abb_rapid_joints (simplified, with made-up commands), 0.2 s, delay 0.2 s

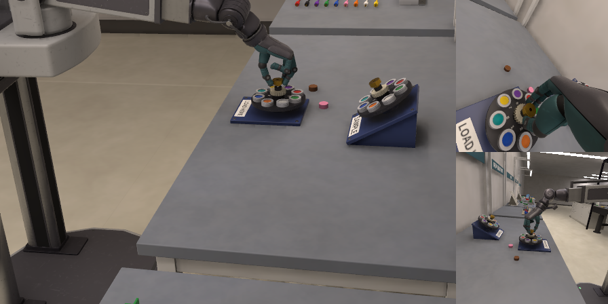R joints 5 82 56 22 -52 -38, 669 16 94, -2 -1 -100, 91 42 -2, 23, tips 13 28 122, 24 67 123, 6 66 123, -8 30 68, -17 31 61. Torso joints 708. Base. Camera 969 -1817 831, -21 87 -45, 98 20 -7
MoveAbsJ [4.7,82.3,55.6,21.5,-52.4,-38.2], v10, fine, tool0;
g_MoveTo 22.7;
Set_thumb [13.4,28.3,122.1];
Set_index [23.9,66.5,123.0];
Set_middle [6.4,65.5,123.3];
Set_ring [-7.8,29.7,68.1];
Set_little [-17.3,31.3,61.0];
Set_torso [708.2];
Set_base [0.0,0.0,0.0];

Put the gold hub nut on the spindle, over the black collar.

MoveAbsJ [-5.3,81.9,40.4,-22.0,-51.1,37.6], v1000, fine, tool0;
g_MoveTo 8.0;
Set_thumb [17.1,35.5,120.3];
Set_index [23.6,64.7,122.7];
Set_middle [6.3,61.2,122.0];
Set_ring [-8.0,29.9,66.7];
Set_little [-15.9,30.7,62.3];
Set_base [-0.1,0.1,0.0];
